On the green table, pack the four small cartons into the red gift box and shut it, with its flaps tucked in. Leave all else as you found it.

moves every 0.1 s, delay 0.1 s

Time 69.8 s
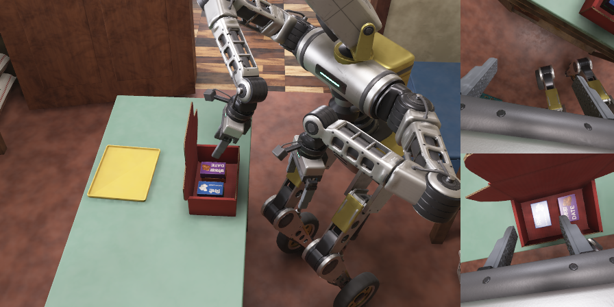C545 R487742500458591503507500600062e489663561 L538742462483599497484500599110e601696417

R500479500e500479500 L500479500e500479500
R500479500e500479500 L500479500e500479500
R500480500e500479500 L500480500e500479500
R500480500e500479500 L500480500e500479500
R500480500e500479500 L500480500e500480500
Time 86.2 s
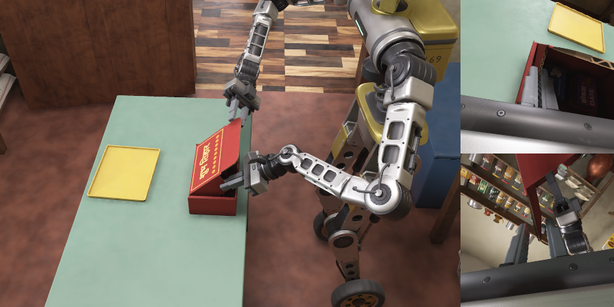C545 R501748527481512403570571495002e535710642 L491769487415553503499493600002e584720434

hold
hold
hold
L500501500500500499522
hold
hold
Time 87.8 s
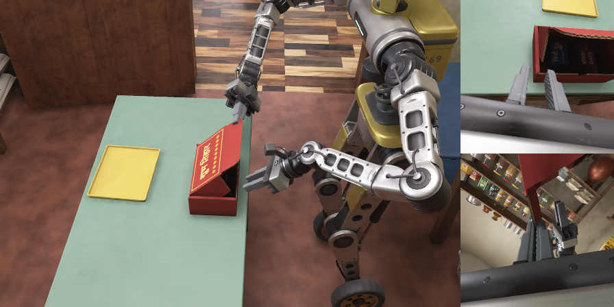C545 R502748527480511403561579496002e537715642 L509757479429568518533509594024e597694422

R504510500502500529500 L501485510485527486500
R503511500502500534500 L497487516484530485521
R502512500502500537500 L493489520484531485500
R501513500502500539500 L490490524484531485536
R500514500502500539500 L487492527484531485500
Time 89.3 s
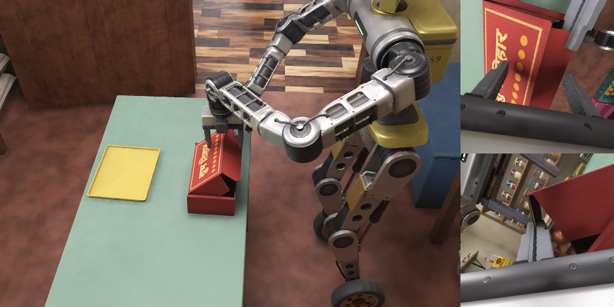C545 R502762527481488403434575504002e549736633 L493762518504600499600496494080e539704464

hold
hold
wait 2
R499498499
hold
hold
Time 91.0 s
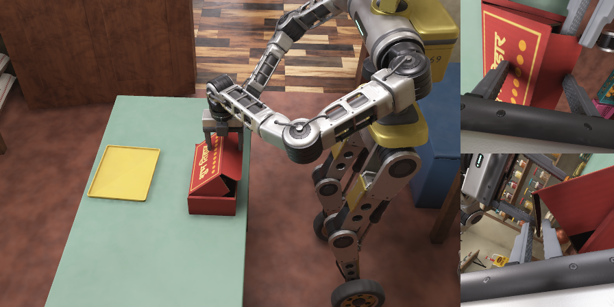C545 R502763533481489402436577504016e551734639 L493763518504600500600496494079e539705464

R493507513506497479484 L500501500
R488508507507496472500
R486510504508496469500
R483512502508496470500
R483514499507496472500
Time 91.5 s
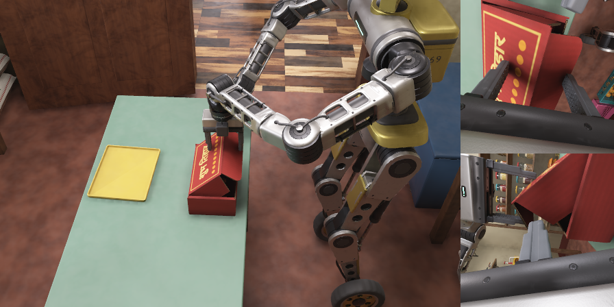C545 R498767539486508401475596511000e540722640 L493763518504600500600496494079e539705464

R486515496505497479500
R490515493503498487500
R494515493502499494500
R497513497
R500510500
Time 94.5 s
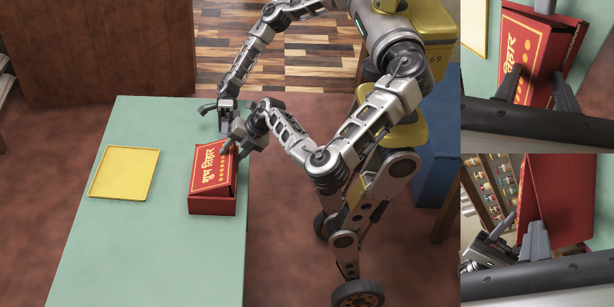C545 R492776536494516402501599516000e535721630 L497772518452587503587548495053e551712451

L505510499499500485503
L504510499499500484500
L502510499499500484500
L501510499499500484500
L500508500499500485500
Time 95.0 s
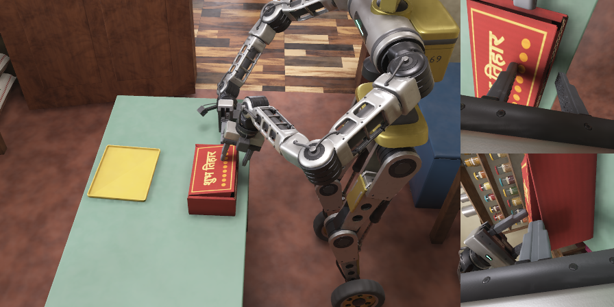C545 R492776536494516402500599516000e535721630 L499777518477597501597523494056e547712456

L500507500499499489500
L500506500499499492500
hold
hold
hold
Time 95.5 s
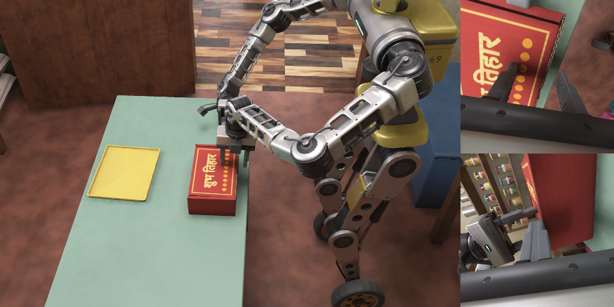C545 R492776536494516402501599516000e535721630 L499779518493600500600507495056e544712460

R501498500 L500495499
R501492501 L501488499
R502484504 L503476498
R503480508 L507468496e500484489
R505480515 L512463492e503481484
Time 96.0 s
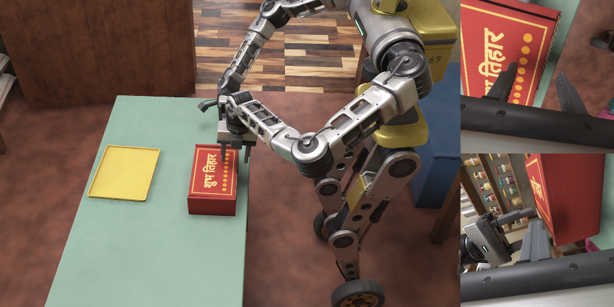C545 R493770538494517402501598517000e535717635 L501770516493600500600507495056e544708457

R507482520500500500540 L517462488500500499514e507482480
R508483524 L519466486e509484480
R509485525500500500540 L518472487
R508487525500500500530 L515480490
R508489521 L511487493
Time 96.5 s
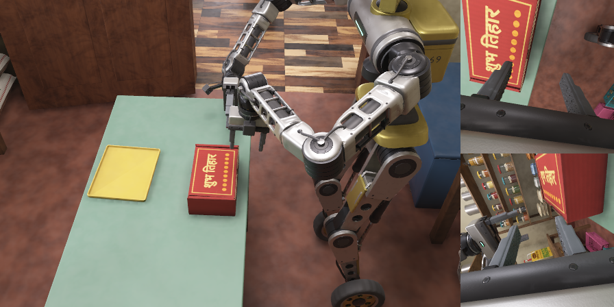C545 R497762550493518402501598518070e539710648 L510754510493600500600507495070e549700447

R505493513 L505493497
L501498499
R500501500
hold
hold
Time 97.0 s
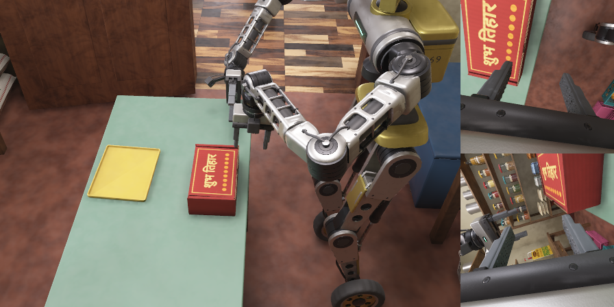C545 R498760554493518402501598518070e540708651 L511752509493600500600507495070e550699446

hold
hold
R500501500
hold
hold
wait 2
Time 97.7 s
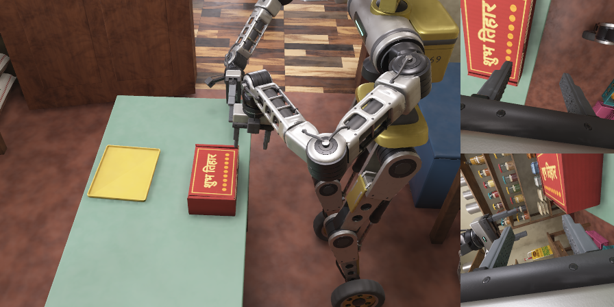C545 R498760554493518402501598518070e540708651 L511752509493600500600507495070e550699446

hold
hold
hold
hold
hold
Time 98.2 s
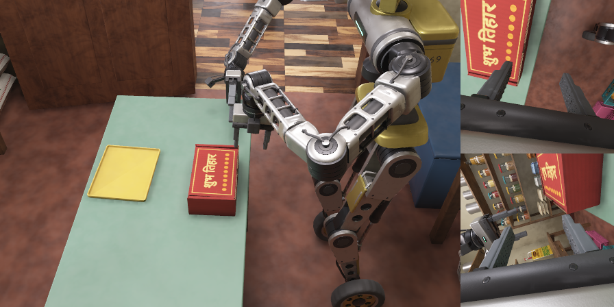C545 R498760554493518402501598518070e540708651 L511752509493600500600507495070e550699446

done
